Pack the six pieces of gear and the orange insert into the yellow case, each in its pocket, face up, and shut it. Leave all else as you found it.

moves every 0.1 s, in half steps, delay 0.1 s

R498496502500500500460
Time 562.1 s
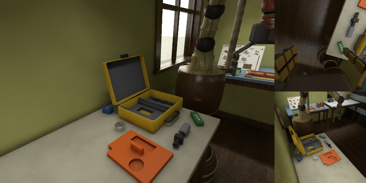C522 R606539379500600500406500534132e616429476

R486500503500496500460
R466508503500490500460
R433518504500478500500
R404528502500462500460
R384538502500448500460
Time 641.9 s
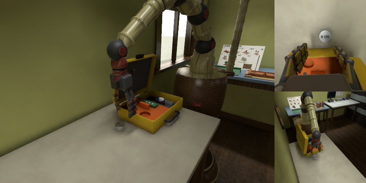C522 R481585404505600506423500563076e546460457

R473528496
R492524500
R500510502
hold
R502494502
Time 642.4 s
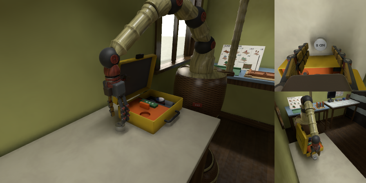C522 R475592402505600506423500563074e541467455

hold
R502500502
R502512502
R505526503
R505538505
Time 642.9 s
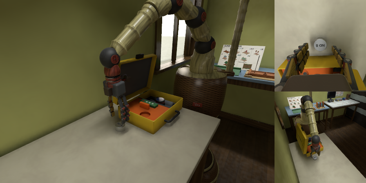C522 R475592403504600505423500563074e541467455

R505540505500500500488
R503532504
R503520504
R502508502
R505502503
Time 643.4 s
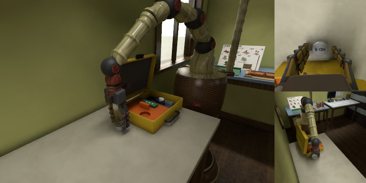C522 R475602403505600506423500563074e539472454

hold
R504496501500500500478
hold
hold
hold
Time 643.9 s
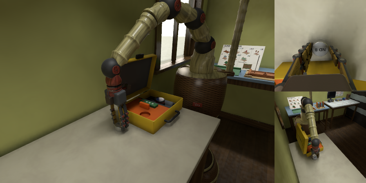C522 R475602403505600506423500563052e539472453

hold
hold
hold
R502496502500500500490
hold
hold
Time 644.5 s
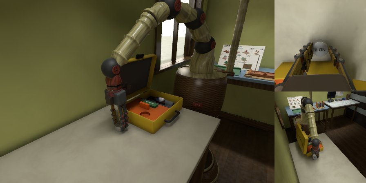C522 R475602403505600506423500563050e539472453

hold
hold
hold
R502478502
R506458501
R520432500
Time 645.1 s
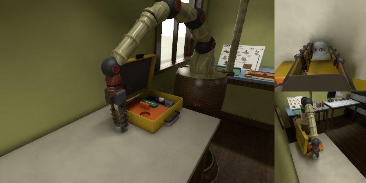C522 R475600403505600506423500563049e539472454

R539416502500502500500
R554410503500504500500
R565418507502506498500
R577444519502506498500
R587470527502506498500
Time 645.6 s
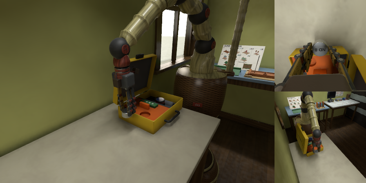C522 R487582404505600505424500566049e549457458

R583490527500506500500
R568494524
R553500520500504498500
R544506517
R529518510
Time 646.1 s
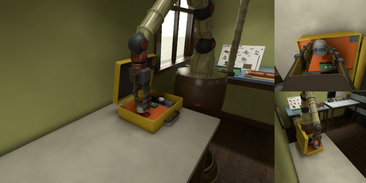C522 R504580410505600505427500569049e560446463

R518524507
R509518502
hold
hold
R503494504
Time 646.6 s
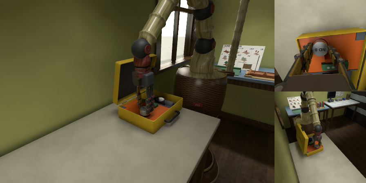C522 R507585411506600505427501569049e560446462

hold
hold
hold
R500500502
R500504502
R503506504
